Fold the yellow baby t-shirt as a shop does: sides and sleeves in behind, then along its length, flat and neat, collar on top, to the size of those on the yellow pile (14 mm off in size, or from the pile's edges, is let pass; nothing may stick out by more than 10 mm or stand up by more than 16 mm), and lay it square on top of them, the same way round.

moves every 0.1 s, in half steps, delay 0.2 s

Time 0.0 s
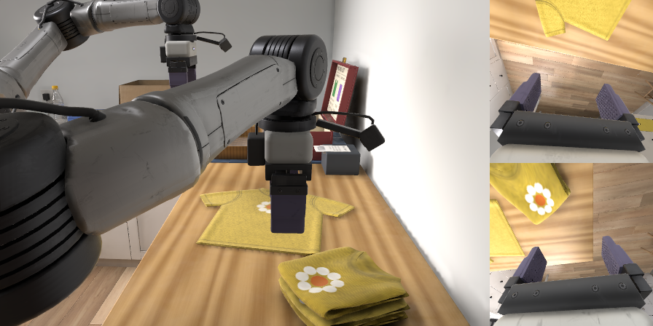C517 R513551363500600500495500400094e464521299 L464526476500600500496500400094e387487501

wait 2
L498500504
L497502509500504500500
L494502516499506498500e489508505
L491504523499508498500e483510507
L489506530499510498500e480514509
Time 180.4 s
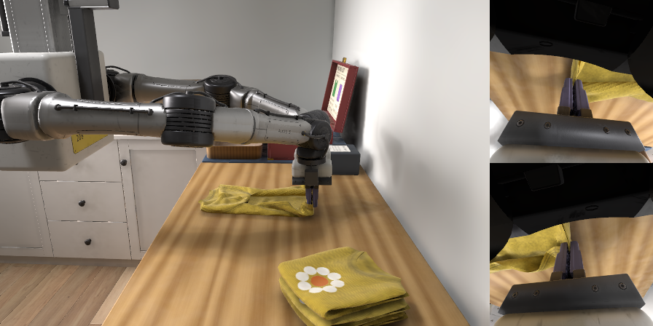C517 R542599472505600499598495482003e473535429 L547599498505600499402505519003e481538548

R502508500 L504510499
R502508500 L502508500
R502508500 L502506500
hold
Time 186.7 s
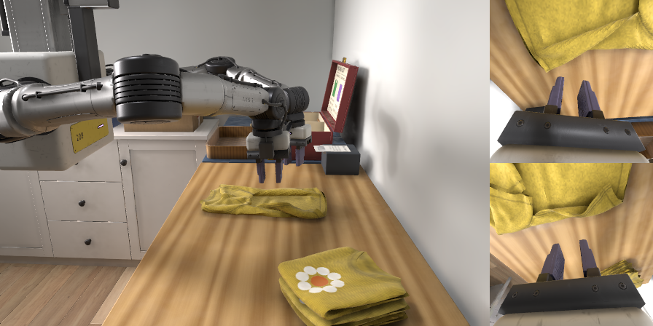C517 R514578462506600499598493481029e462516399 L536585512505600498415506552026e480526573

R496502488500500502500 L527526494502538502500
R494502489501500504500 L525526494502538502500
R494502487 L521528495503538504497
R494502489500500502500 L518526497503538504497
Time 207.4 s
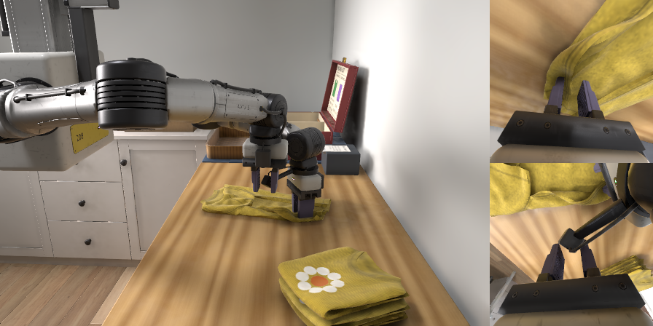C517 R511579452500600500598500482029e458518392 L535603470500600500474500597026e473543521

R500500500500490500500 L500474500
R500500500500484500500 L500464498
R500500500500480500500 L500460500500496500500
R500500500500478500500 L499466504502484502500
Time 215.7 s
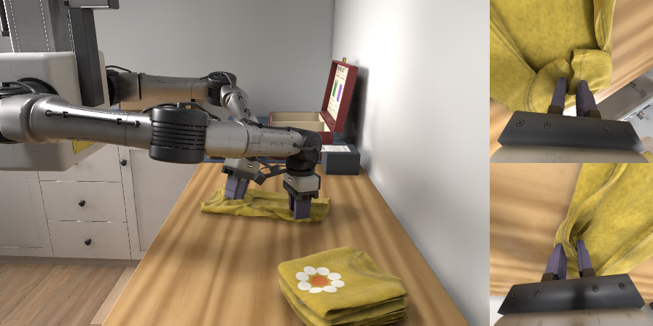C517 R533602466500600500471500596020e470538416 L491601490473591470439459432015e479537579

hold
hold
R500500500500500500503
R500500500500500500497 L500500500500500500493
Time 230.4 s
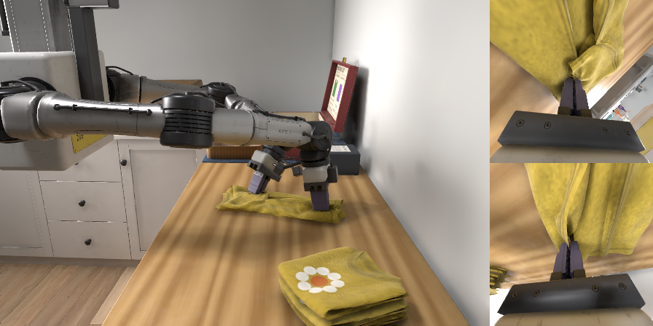C517 R547598465516598490533505594003e472534427 L505602501455582464436443449002e478545581

R504500497499500496500e502498500
hold
R502500498
hold
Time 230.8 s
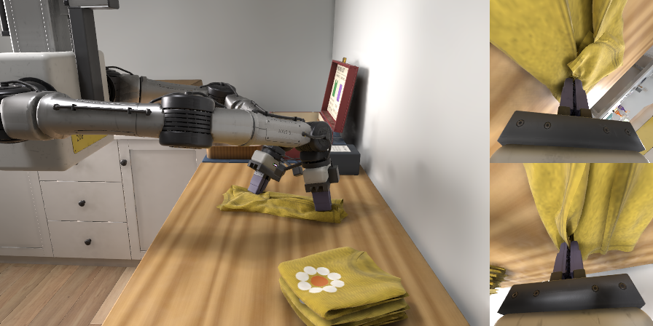C517 R548598465519598490533504594003e472534427 L505602501455582464436443449002e478546581

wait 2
L498500500
L498496500500500500510
L496496501
R500500500 L496496501
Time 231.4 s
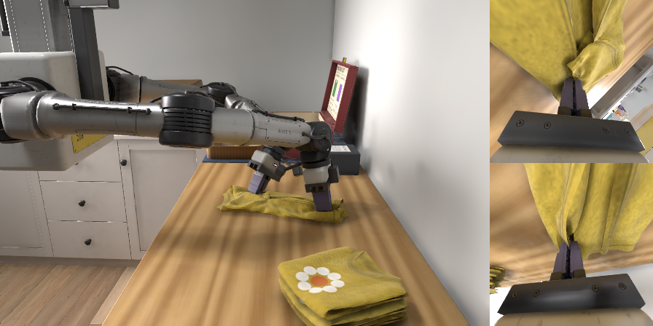C517 R548598465519598490533504594003e472534426 L505602501455582465436443449002e478545581

L496494499
L498492498
L500494500
L503496504
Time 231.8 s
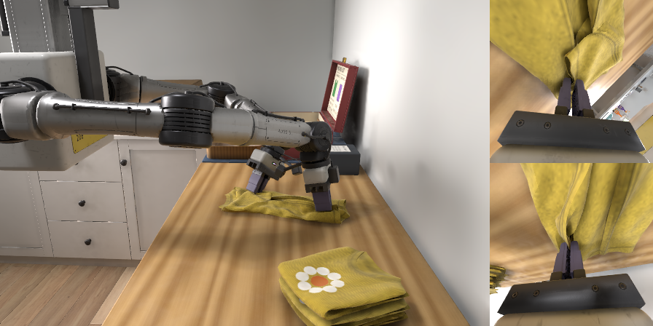C517 R548598465519598489533504594003e472534426 L504600501455582464436443449012e478545582

L505494509502500498500
L506488511505498495500
L505482509509494491500
L503478504510492488500
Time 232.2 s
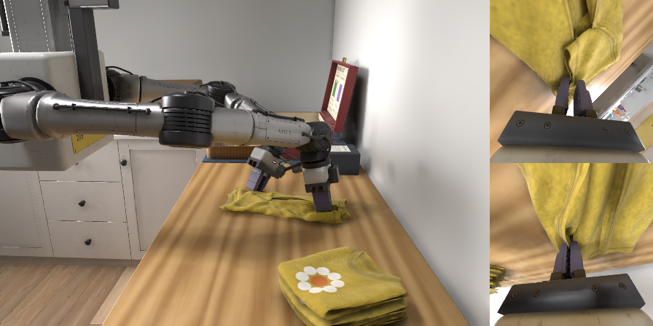C517 R548598465519598489533504594003e472534426 L505599502456583465435444449012e478543583

L498476498510488488500e501464508
L491476491512486488500e499458508
L486478488512486486500
L486480484512488486500
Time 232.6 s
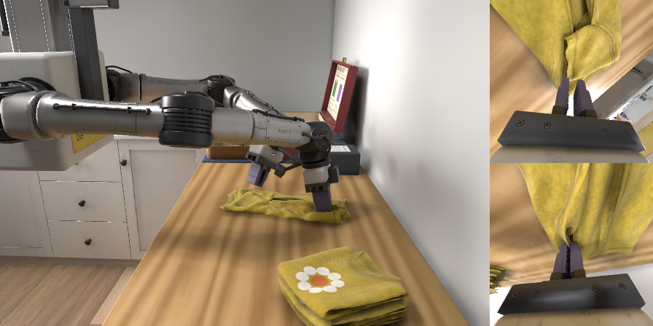C517 R548598465519598490533504594003e472534426 L505595503465588469435453440012e478536585

L483486482512486488500
L483492478512484488500
L482498476513484490500
L484500472511486492500
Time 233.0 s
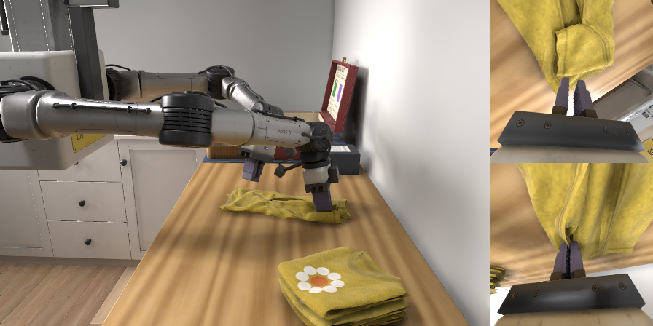C517 R548598465519598489533504594003e472534427 L501591499477594474438465430012e478530583

L486502472511486494500
L486502472511486494500
L486500472509488493500e505480467
L486500472509488493500e505478463
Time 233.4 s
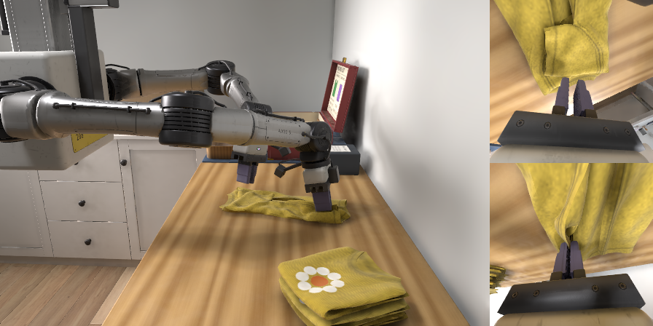C517 R548598465519598489533504594003e472534427 L498591494485597480444475421012e480526577

L488502471507488495500e503482467
L488502471507490495500
L490502473507490495500
L488502473507490495500
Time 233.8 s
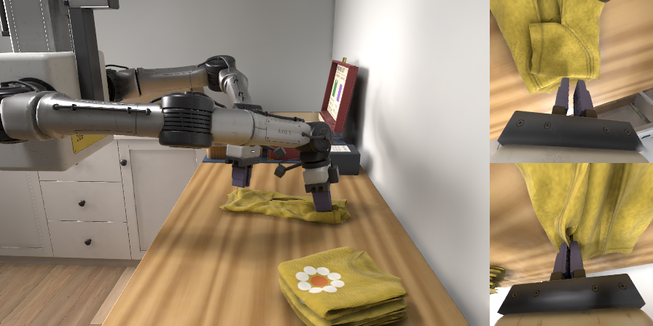C517 R548598465519598489533504594003e472534426 L495592488491598485450482415012e480522570

L490502475506492497500
L493500481504494497500
L496500488504496497500
L497500494
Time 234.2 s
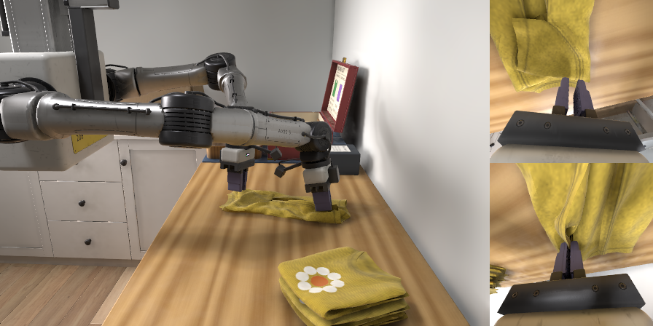C517 R548598465519598489533504594003e472534426 L493592483494599489455488411012e481521563

L497502496
hold
L500500500
hold
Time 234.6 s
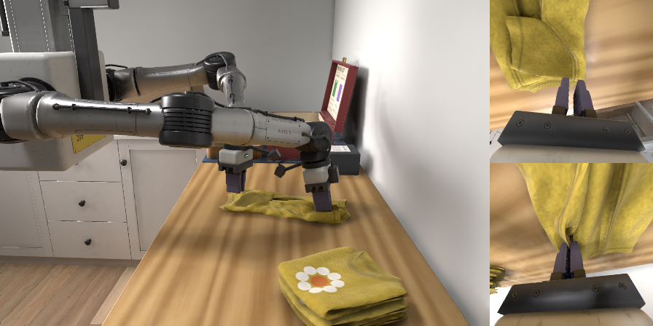C517 R548598465519598489533504594003e472534426 L493592481496599491456490411012e481521562

hold
L502502500
L502504498502498500500
L504508497
L504510497502498498500
L506516497504498497500
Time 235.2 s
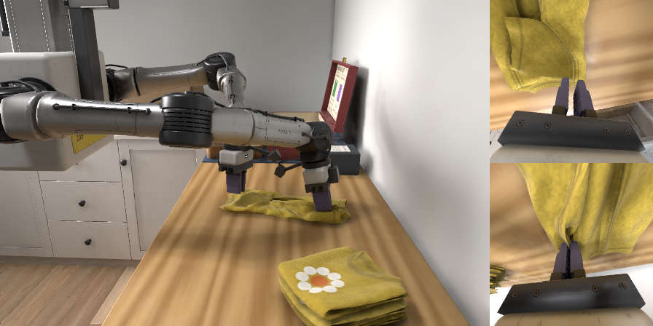C517 R548598465519598489533504594003e472534426 L493593481496600491457490410012e481521561

L505518495506498497500
L505522495508496497500
L506522497508496497500
L504524499
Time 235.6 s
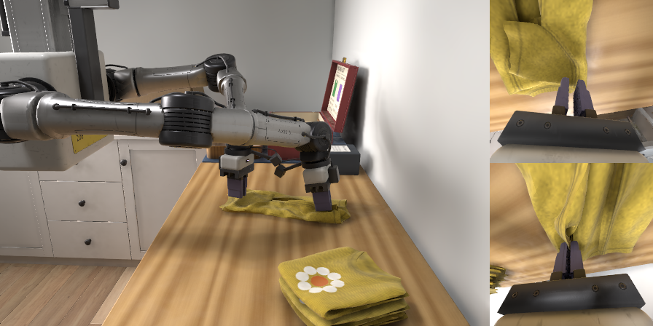C517 R548598465519598489533504594003e472534426 L494596480498600494458494409012e481522558

L502522500504500497500
L500518500
L500514498504500499500e500502486
L502512500e500502488
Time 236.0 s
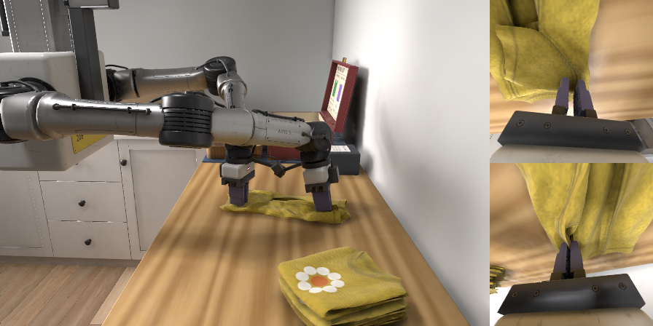C517 R548598465519598490533504594003e472534426 L495601480499600498459498409012e481525556

L502510500e499498494
L500508500500500498500e500500498
hold
L498504500
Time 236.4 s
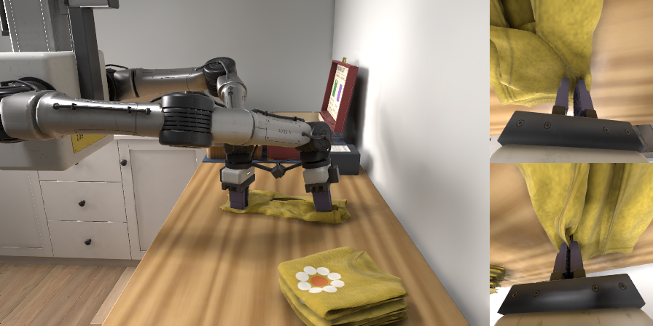C517 R548598465519598489533504594003e472534426 L495603480500600499459499409012e481524554

L498504500
L494502503
L492502503
L490504503502502502500
